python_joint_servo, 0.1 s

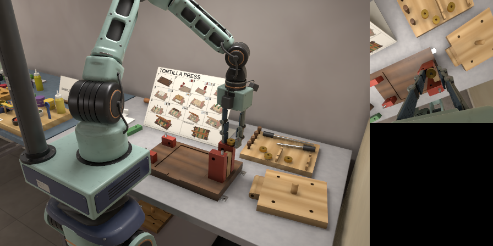R joints -18 38 -66 120 46 52 114, 365 -234 1005, 0 -1 -100, -15 -99 1, 39. Torso joints 431. Base. Camera -441 -556 1500, 75 47 -45, 53 -85 0
arm.servo_j([-0.312, 0.667, -1.150, 2.094, 0.796, 0.905, 1.989])
arm.gripper.move(0.039)
torso.move(0.431)
base.move(0.000, 0.000, 0.000)

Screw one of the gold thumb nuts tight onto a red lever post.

arm.servo_j([-0.246, 0.587, -1.047, 2.096, 0.695, 0.847, 1.598])
